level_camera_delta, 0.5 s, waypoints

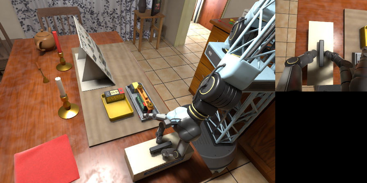R 130 539 297, -41 91 -9, -34 -6 94, 23, tips 0 -25 176, 30 125 157, 0 22 178, -30 125 157. Camera 648, 5 68 73, 100 -7 0

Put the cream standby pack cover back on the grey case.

R500503501500500500477t500506500i500499500m500494499r500500500
